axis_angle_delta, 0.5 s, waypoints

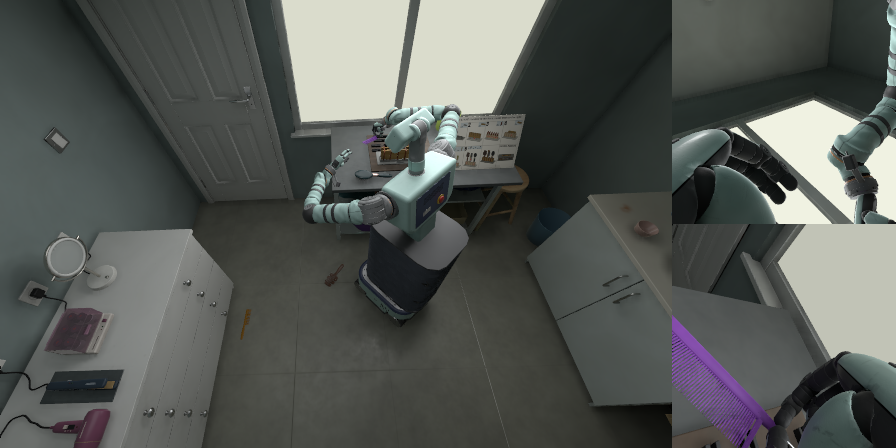R 553 -322 891, -1 7 -100, 99 -11 -2, 0, tips 15 31 91, 16 44 92, 5 37 53. L 506 -39 946, 10 -97 -20, 17 22 -96, 30, tips 12 -18 105, 18 -61 105, 3 -61 105. Base. Camera -330 784 1996, 44 -36 -82, -68 -73 -4

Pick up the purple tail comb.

right position: -2.2 7.1 2.4; rotation: 0.04 -0.28 0.96 7.2; thumb: 0.1 0.4 -0.2; index: 0.0 -0.3 -0.2; middle: 0.0 -0.1 0.1
left position: -0.1 -2.7 -0.7; rotation: -0.82 0.46 -0.34 8.7; gripper: 3.0; thumb: 0.0 0.0 0.0; index: 0.1 0.0 0.1
base: 0.0 0.0 0.0
